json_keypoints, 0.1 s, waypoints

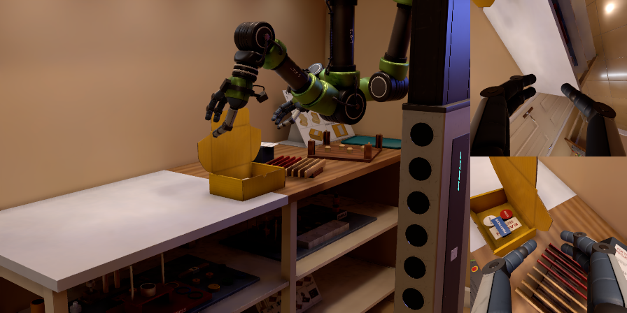R 565 -179 216, 58 48 -66, 77 -58 26, 37, tips 0 -28 146, 12 27 146, -12 27 147. L 245 523 330, 64 0 -76, -66 50 -56, 39, tips 0 29 146, 12 -28 146, -12 -28 147. Base. Camera -750 1614 563, 64 -74 -21, -76 -65 -1
{"right": {"points": [495.4, -236.1, 295.5, 542.7, -162.3, 208.7, 587.1, -195.4, 223.5], "thumb": [0.0, -27.7, 145.7], "index": [11.5, 26.6, 146.4], "middle": [-11.5, 26.8, 146.7]}, "left": {"points": [167.6, 523.8, 422.2, 225.5, 538.3, 314.0, 264.4, 508.6, 347.0], "thumb": [0.0, 28.6, 145.7], "index": [11.5, -27.6, 146.2], "middle": [-11.5, -27.6, 146.7]}, "base": [0.0, 0.0, 0.000]}

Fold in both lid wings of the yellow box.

{"right": {"points": [496.4, -238.7, 294.5, 543.3, -164.4, 207.9, 588.0, -197.8, 222.7], "thumb": [0.0, -27.4, 145.1], "index": [11.5, 27.0, 146.5], "middle": [-11.5, 27.1, 146.2]}, "left": {"points": [168.8, 521.6, 423.5, 226.3, 536.1, 315.0, 265.2, 505.8, 347.8], "thumb": [0.0, 28.8, 145.8], "index": [11.5, -27.6, 147.1], "middle": [-11.5, -27.5, 146.8]}, "base": [-3.1, 10.6, 0.000]}
